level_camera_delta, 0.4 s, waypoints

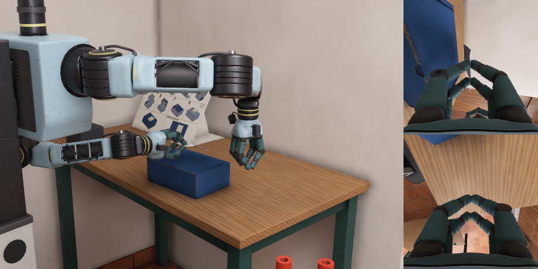R 129 471 1338, 0 100 0, 87 0 50, 0, tips 19 -5 130, 19 8 130, -19 6 130, -19 -7 131. L -71 457 1481, 68 18 71, 13 -98 12, 0, tips 19 5 131, 19 -7 130, -19 -7 130, -19 4 130. Base. Camera 611, 0 28 96, 100 0 0

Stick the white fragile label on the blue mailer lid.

R499500501500500500500t500501499i500497498m500496499r500504498 L499500501500500500500t500489495i500518490m500517491r500482490 B500500501
